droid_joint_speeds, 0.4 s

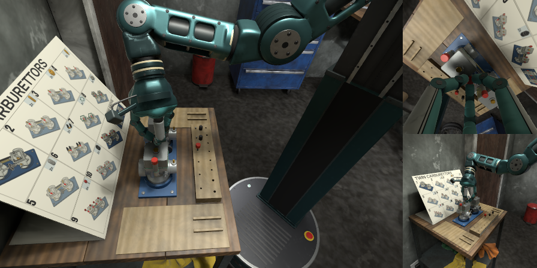R joints 43 36 62 39 -110 78, 466 -272 135, 0 0 -100, -37 -93 0, 8, tips 0 -12 152, 11 6 152, -11 6 152. Torso joints 836. Base. Camera 657 40 520, -52 -46 -72, -72 69 8

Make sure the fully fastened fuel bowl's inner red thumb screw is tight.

[0.03, -0.11, 0.19, 0.07, 0.21, 0.41, 1.00, 0.000, -0.004, 0.003, 0.006, 0.002, 0.005, -0.005, 0.004, 0.005, 0.000, 0.000, 0.000, 0.000]
